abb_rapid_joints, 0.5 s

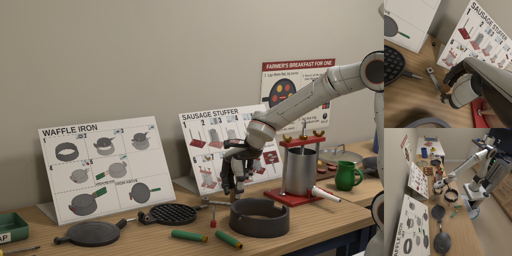R joints -11 7 119 -48 29 53, 624 69 49, 0 0 -100, 96 -28 0, 30, tips 21 41 177, 34 93 178, 9 92 178, -14 57 94, -31 56 84. Torso joints 445. Base. Camera -680 1251 691, 77 -59 -24, -60 -80 4
MoveAbsJ [-11.2,7.1,119.2,-48.0,29.3,52.9], vmax, fine, tool0;
g_MoveTo 30.4;
Set_thumb [21.4,41.0,176.8];
Set_index [33.6,93.1,177.9];
Set_middle [8.7,92.4,177.8];
Set_ring [-14.2,57.3,93.9];
Set_little [-30.6,55.6,84.5];
Set_torso [444.9];
Set_base [0.0,0.0,0.0];

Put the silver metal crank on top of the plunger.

MoveAbsJ [-11.3,7.1,119.3,-48.4,29.2,53.5], vmax, fine, tool0;
g_MoveTo 12.8;
Set_thumb [21.5,49.8,176.9];
Set_index [33.7,83.3,178.0];
Set_middle [8.7,82.6,177.9];
Set_ring [-14.3,57.4,94.1];
Set_little [-30.3,55.7,84.4];
Set_base [-0.2,0.1,0.0];
